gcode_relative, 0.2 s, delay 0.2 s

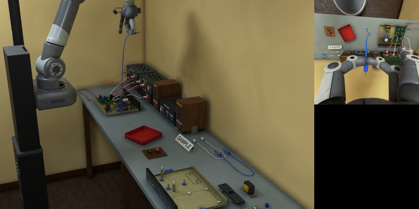R 581 228 1389, 1 6 -100, 6 100 6, 0, tips 0 -12 158, 30 95 176, 0 9 160, -30 94 176. Base. Camera -302 -1992 1860, 40 84 -36, 90 -43 0

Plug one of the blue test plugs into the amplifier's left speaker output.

G91 G1 X9.8 Y-2.5 Z-50.1
